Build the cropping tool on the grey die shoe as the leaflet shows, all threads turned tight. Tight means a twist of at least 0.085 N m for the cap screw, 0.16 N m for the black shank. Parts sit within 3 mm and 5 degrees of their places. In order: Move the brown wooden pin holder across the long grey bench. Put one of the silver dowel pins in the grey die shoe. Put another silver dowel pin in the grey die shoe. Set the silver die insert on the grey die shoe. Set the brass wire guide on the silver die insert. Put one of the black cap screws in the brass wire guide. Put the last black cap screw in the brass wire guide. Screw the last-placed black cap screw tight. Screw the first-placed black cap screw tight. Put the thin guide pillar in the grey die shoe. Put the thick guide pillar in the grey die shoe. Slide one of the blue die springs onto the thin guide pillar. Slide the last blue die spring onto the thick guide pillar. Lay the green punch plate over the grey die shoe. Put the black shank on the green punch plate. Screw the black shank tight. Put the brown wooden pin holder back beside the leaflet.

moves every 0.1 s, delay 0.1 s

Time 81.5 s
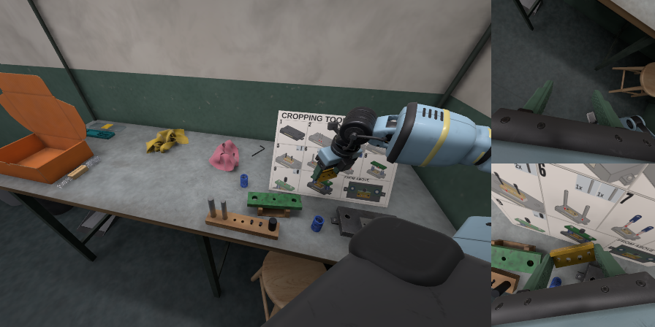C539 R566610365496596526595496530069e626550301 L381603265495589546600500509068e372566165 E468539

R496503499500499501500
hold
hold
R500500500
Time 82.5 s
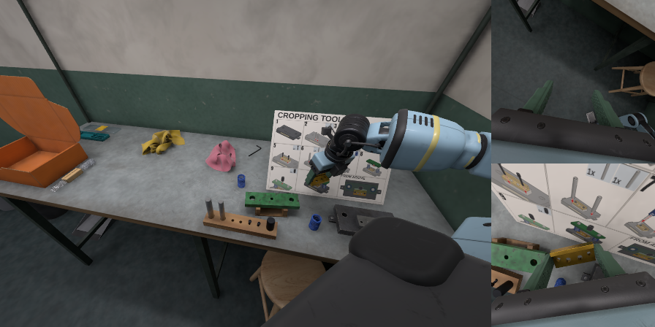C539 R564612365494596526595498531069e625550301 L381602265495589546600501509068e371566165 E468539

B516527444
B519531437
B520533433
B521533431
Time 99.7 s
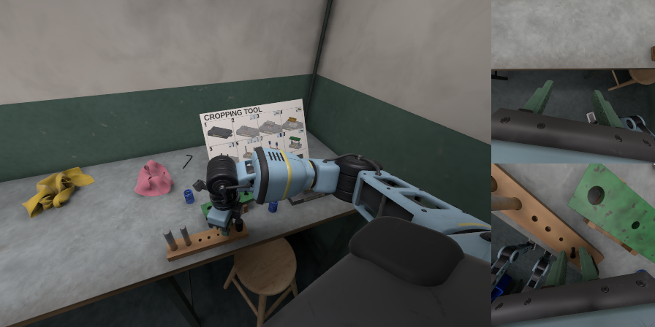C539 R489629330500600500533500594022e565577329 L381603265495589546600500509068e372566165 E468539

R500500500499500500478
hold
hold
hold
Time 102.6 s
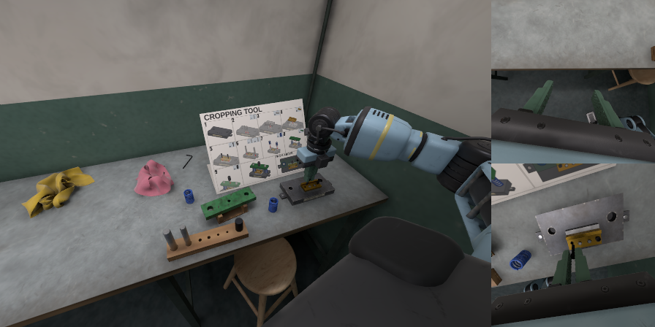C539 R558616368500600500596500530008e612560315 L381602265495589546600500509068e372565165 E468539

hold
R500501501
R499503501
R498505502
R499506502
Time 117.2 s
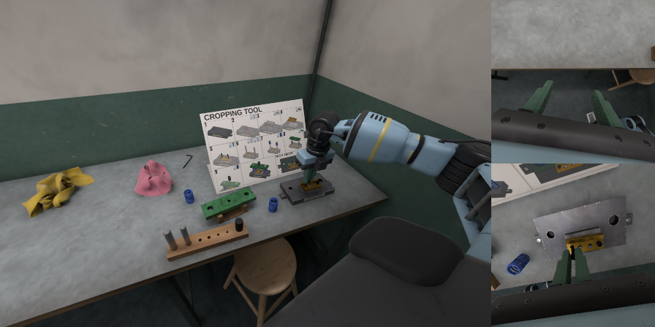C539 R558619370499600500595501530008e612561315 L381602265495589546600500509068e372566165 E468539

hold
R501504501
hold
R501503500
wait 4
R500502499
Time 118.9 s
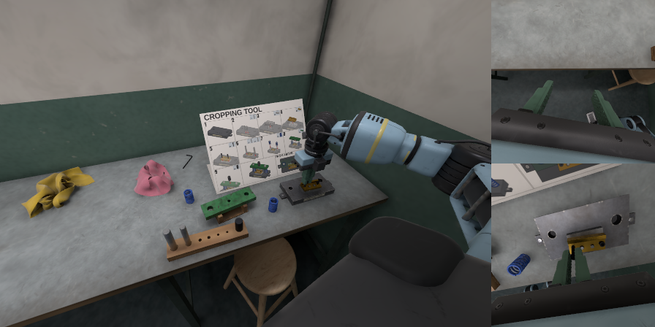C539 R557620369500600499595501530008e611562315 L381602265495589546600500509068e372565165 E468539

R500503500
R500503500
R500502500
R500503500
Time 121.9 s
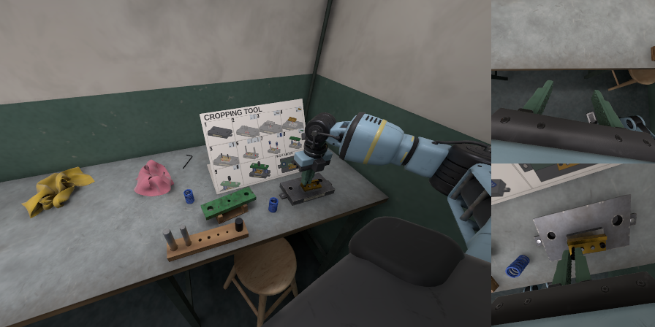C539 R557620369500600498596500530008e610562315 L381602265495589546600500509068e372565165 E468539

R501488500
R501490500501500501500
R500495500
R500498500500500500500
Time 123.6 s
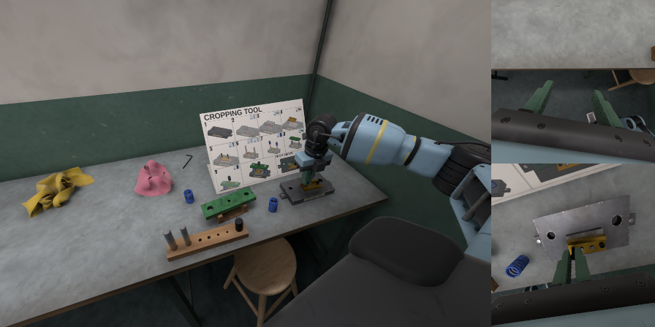C539 R558621369500600500595500530008e611562315 L381602265495589546600500509068e372565165 E468539

hold
hold
hold
hold
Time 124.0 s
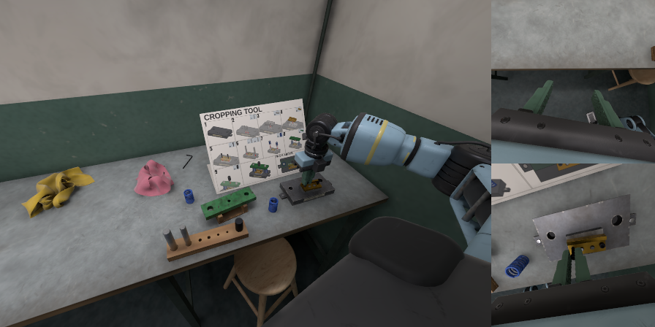C539 R558621369500600500595500530008e611562315 L381602265495589546600500509068e372566165 E468539

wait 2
R500502501
R500504501
R500506500
R500509500
R500501501
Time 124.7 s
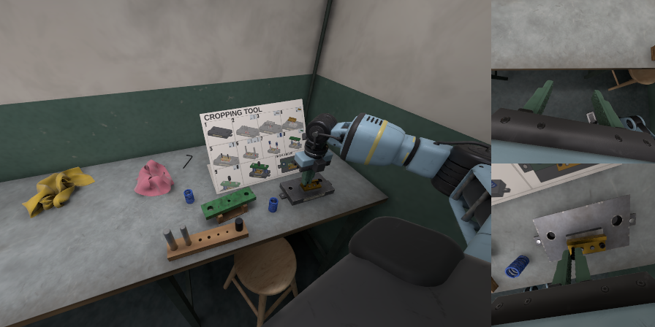C539 R558621370500600500596500530008e611562315 L381603265495588546600500509068e372566165 E468539

hold
R500501501
hold
hold
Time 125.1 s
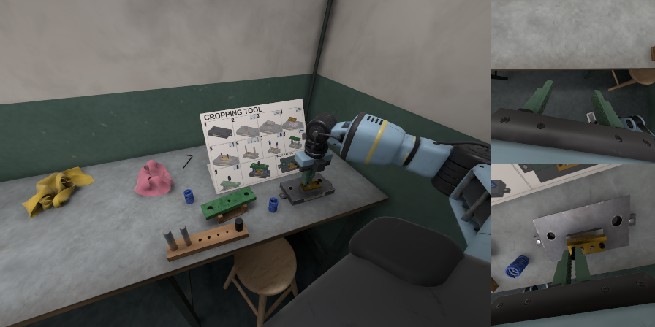C539 R558621370500600500595500530008e611562315 L381602265495589546600500509068e372566165 E468539

hold
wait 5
R500501500499500500500
hold
hold
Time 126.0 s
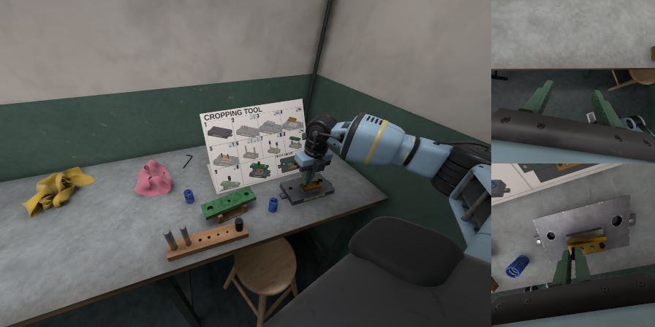C539 R558621370500600499596500530008e611562315 L381602265495589546600500509068e372565165 E468539

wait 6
R500501500499500500500
hold
hold
hold
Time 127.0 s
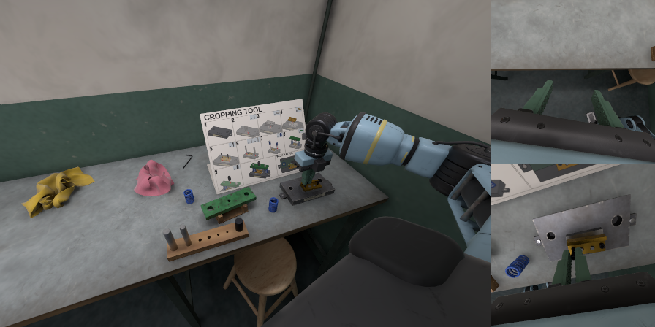C539 R558621370500600498596501530008e610562315 L381602265495589546600500509068e372565165 E468539

hold
hold
hold
R500501500499500499500
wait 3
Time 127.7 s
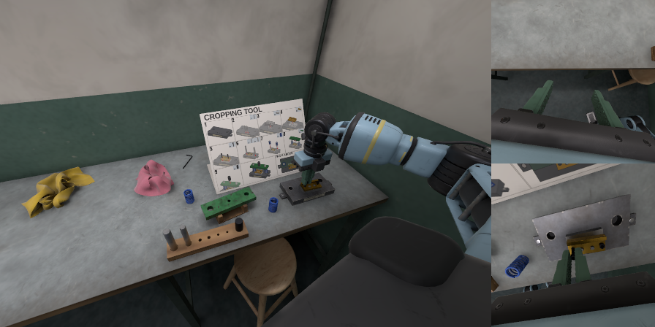C539 R558621370501600498596500530008e610563316 L381602265495589546600500509068e372565165 E468539

hold
hold
hold
hold
R500501500499500500500
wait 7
R501501500499500500500
hold
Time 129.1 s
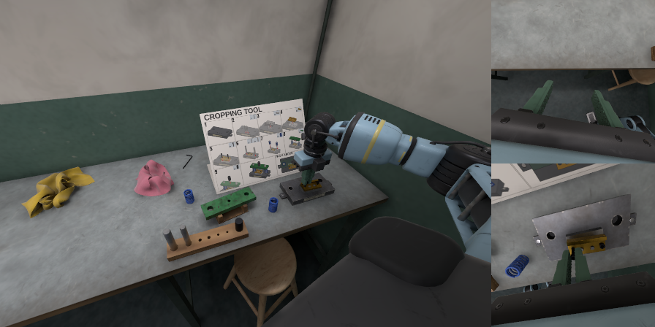C539 R558621370501600497595500530008e610563316 L381602265495589546600500509068e372565165 E468539

hold
R500500500
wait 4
R500500500499500499500
hold
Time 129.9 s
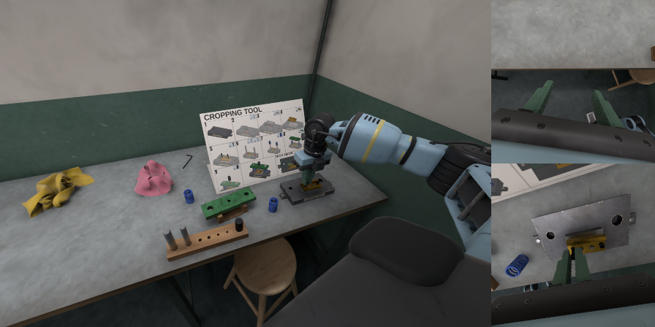C539 R558621370501600495596500530008e609563316 L381602265495589546600500509068e372565165 E468539

hold
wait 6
R500501500499500500500
hold
R500500500
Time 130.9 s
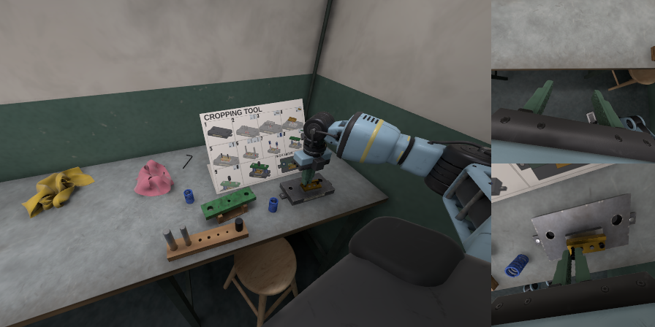C539 R558621370501600495595500530008e609563317 L381602265495589546600500509068e372565165 E468539

hold
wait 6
R500500500499500500500
hold
hold
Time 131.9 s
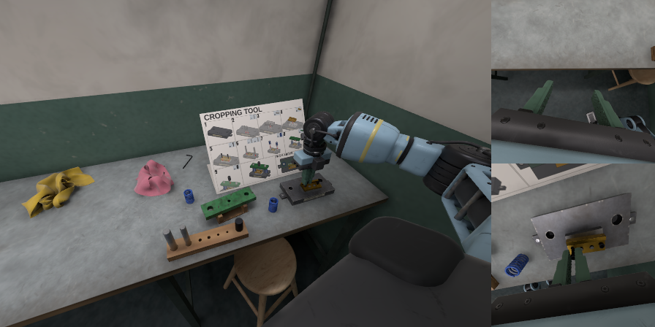C539 R558621370501600493596501530008e608563317 L381602265495589546600500509068e372565165 E468539

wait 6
R500500500499500499500
hold
hold
hold
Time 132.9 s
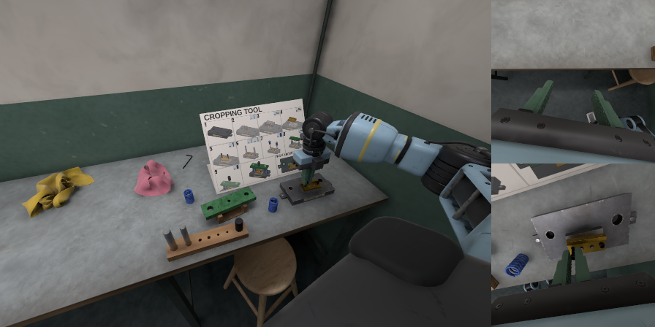C539 R558621370502600492595500530008e608563317 L381602265495589546600500509068e372565165 E468539

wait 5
R500500501499500500500
hold
R500500500
hold
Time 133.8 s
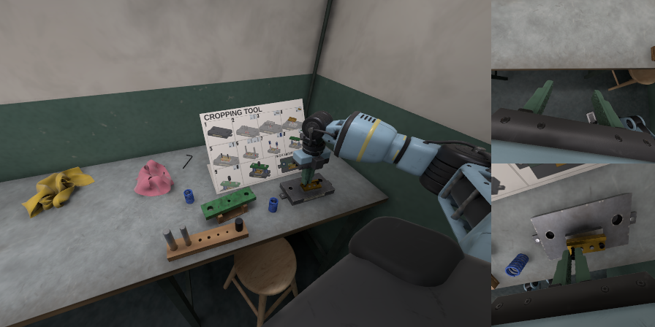C539 R558621370502600491595500530008e607564317 L381602265495589546600500509068e372565165 E468539

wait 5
R500500500499500500500
hold
hold
hold
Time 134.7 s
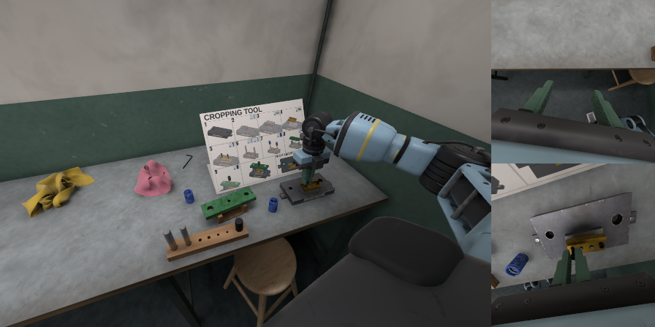C539 R558621370502600491595501530008e607564318 L381602265495589546600500509068e372565165 E468539

hold
hold
hold
hold
R500500500499500499500
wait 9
R500500500499500500500
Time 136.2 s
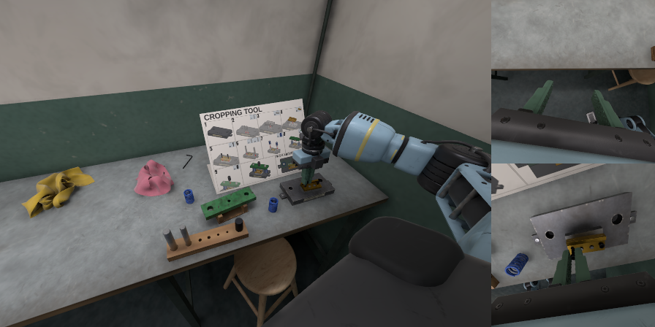C539 R558621370503599490595500530008e607564318 L381602265495589546600500509068e372565165 E468539

hold
hold
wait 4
R500501500
R500503500
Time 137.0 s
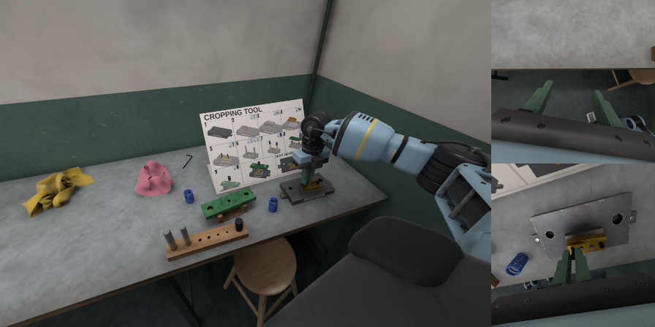C539 R558621370503599489595500530008e606564318 L381602265495589546600500509068e372565165 E468539

R500505500
R500506500
R500505500
R500503500
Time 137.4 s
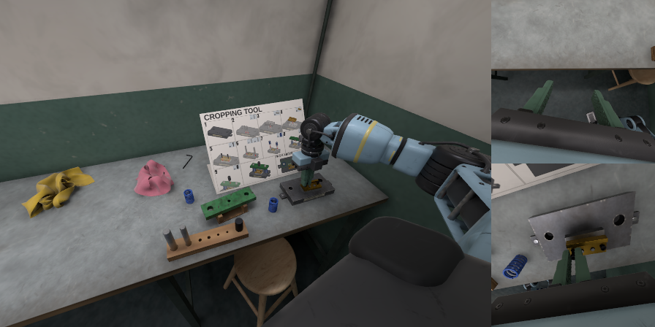C539 R558623370503599489595500530008e606565318 L381602265495589546600500509068e372565165 E468539

hold
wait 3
R500500500499500500500
R500500499
R500500499
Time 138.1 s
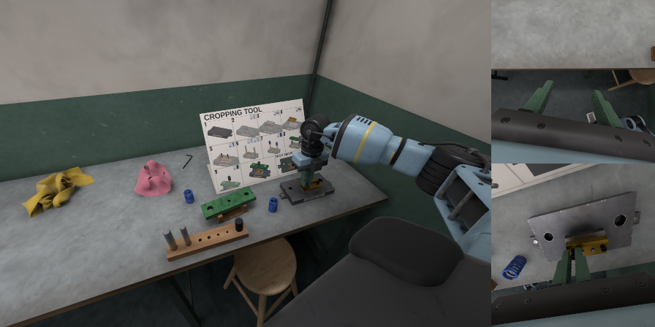C539 R558623370503599488596501530008e606565318 L381602265495589546600500509068e372565165 E468539

R501500499
hold
R500500500
R500501501
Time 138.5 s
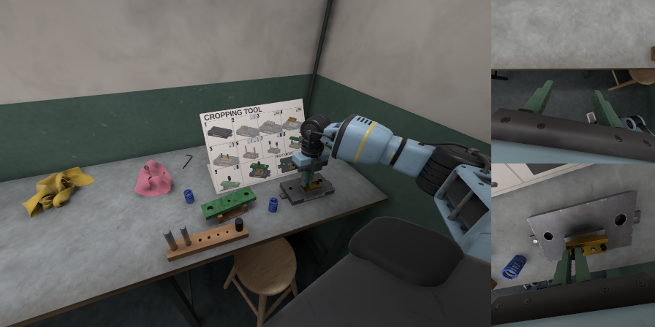C539 R558623369503599488595501530008e606565318 L381602265495589546600500509068e372565165 E468539

hold
R499500501
hold
R500500500
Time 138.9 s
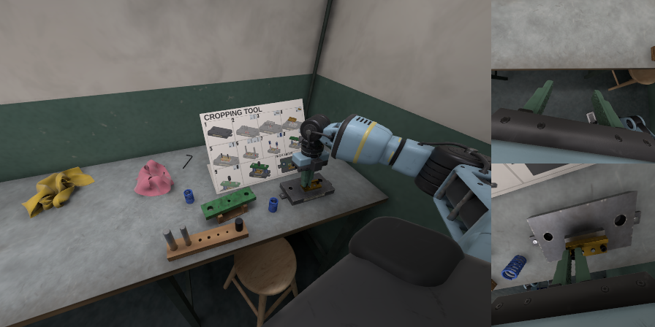C539 R558623370503599488595501530008e606565318 L381602265495589546600500509068e372565165 E468539

R500500500500500500510
R500500500500500500508
hold
R500500499501500500500
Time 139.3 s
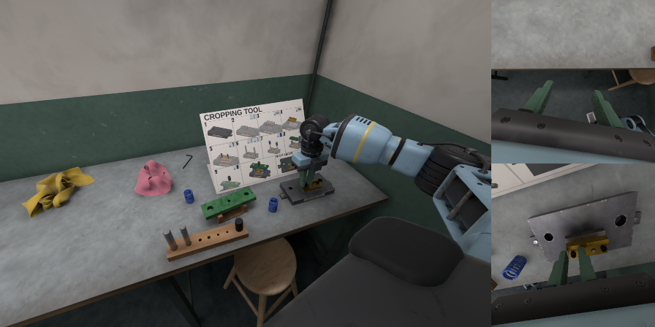C539 R558623370503599488595501530016e606565318 L381602265495589546600500509068e372565165 E468539

R501500498503500501500
R501500497504500501500
R501500497504500501500
R501500497504500502500
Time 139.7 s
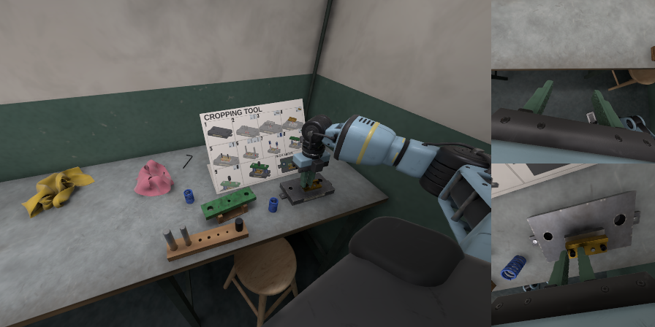C539 R558623369502600492595500530016e608564317 L381602265495589546600500509068e372565165 E468539

R501500497503500502500
R501500497503500501500
R501500498504500501500
hold
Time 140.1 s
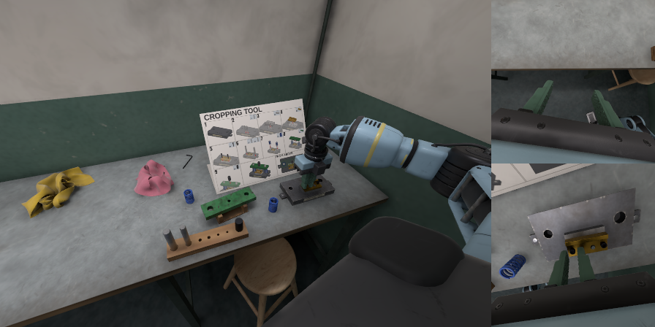C539 R558623368501600497595500530016e611563315 L381602265495589546600500509068e372565165 E468539

hold
R500500500
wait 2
R500502500
R500503500
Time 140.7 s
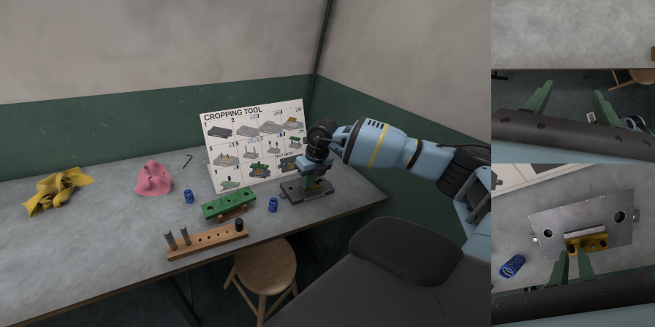C539 R558623367500600499595500530016e612562314 L381602265495589546600500509068e372565165 E468539

R500504500
R500504500
hold
hold
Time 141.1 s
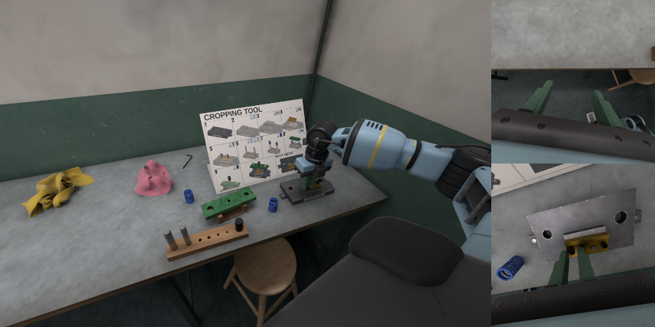C539 R558625368500600499595500530016e612563314 L381602265495589546600500509068e372565165 E468539

R501498500500489500497
R501496500500478500500
R502496501500474501500
R501498501500474501500
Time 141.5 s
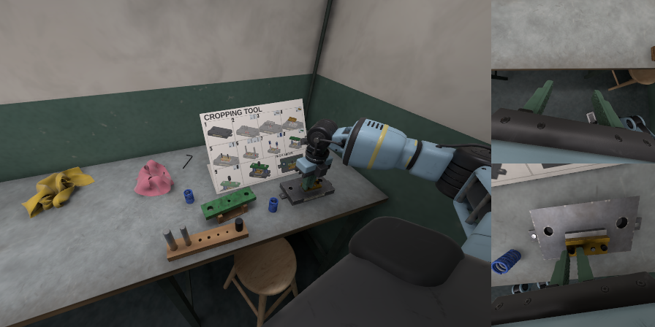C539 R559624368500600500589500545013e612562314 L381602265495589546600500509068e372565165 E468539

R501499501500474500500
R501500501500479500487
R500500500500506500500
R498500499500535500500
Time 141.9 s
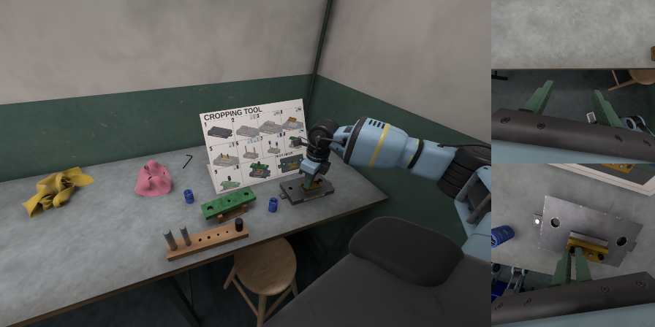C539 R559623368499600500568501573008e613562314 L381602265495589546600500509068e372565165 E468539

R498500499500549500500
R497500499500552500500
R497500500500552500500e499499501
R497500500500544500510
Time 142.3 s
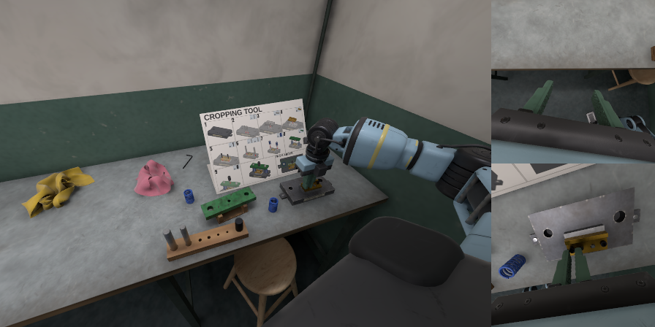C539 R558623367499600500599501510008e612563314 L381602265495589546600500509068e372565165 E468539

R500500500500508500504
R502500500500470500500
R503501500500452500500
R503501501500449500500
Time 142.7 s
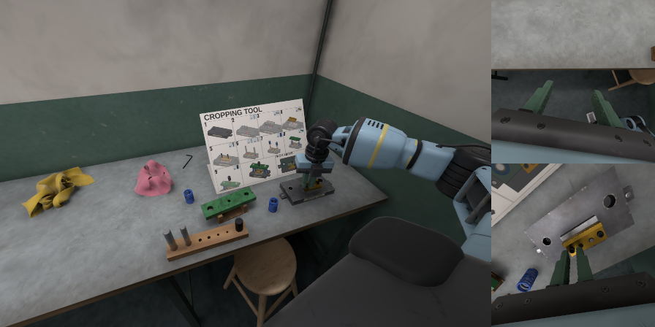C539 R558623367499600500599501515012e612562314 L381602265495589546600500509068e372566165 E468539

R503500502500449500500
R502500502500456500488
R500500500500492500500
R499500499500530500500
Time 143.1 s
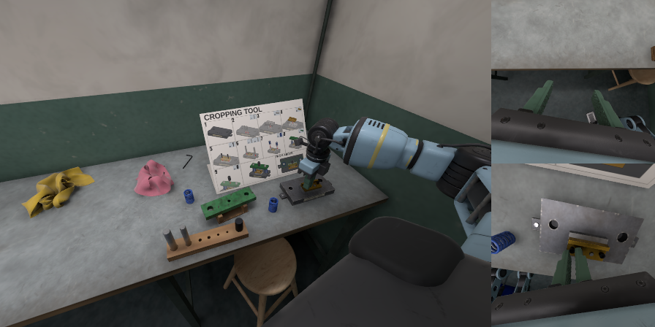C539 R559624368500600500571501571008e613562314 L381602265495589546600500509068e372566165 E468539

R498500498500548500500
R497500499500551500500e499498501
R497500499500551500500
R497500500500544500510
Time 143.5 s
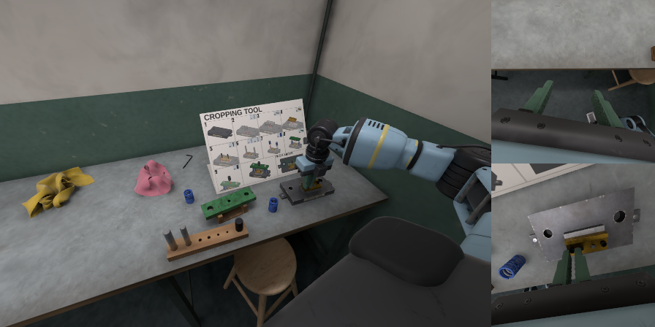C539 R558624367500600500598500520007e612563314 L381603265495589546600500509068e372566165 E468539

R500500500500508500505
R502500500500470500500
R503500500500452500500
R503500501500449500500
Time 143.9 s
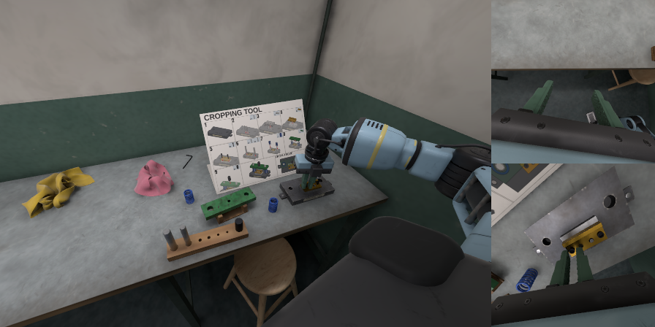C539 R558624368500600500599500515012e612563314 L381603265495589546600500509068e372566165 E468539

R503500502500449500500
R502500502500456500487
R500500500500491500500
R499500499500530500500
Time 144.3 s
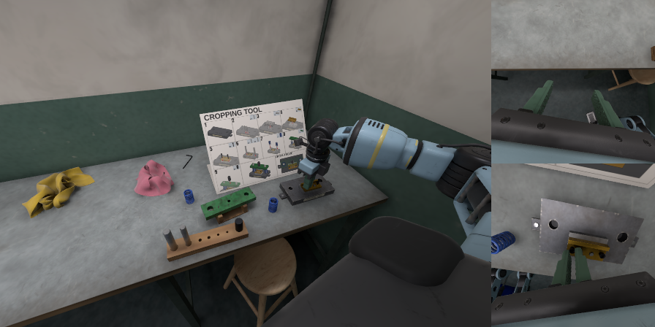C539 R559624368500600500571500571008e612563314 L381603265495589546600500509068e372566165 E468539

R498500498500548500500
R497500499500551500500
R497500499500551500500e498500502
R497500500500544500510
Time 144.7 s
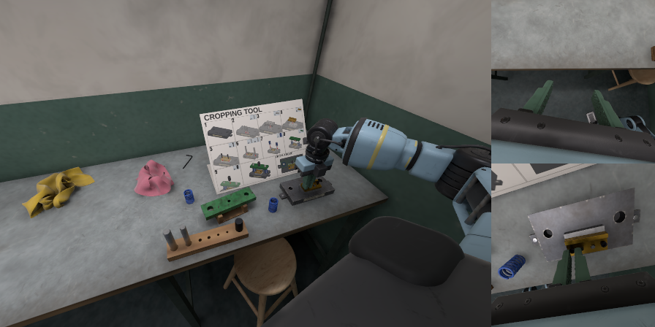C539 R558624368500600500598500520007e612563314 L381603265495589546600500509068e372566165 E468539

R500500500500508500505
R502500500500471500500
R503500500500453500500
R503500501500449500500
